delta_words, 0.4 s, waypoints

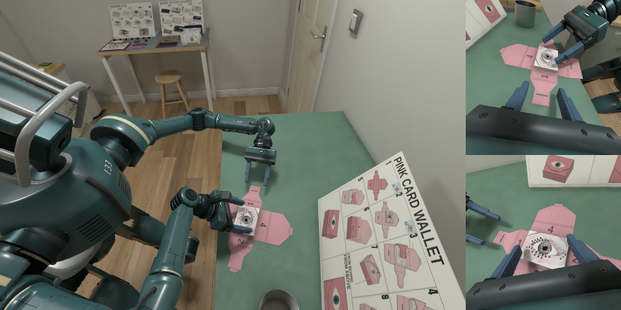R -1 635 368, 75 65 14, 19 0 -98, 90. L 47 636 508, -23 53 -82, -96 0 28, 56. Base. Camera 680, -4 70 71, 100 6 0

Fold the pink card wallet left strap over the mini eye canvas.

R right 1 down 1 near 8 ccw 27 L right 0 tipaway 0 B500500500
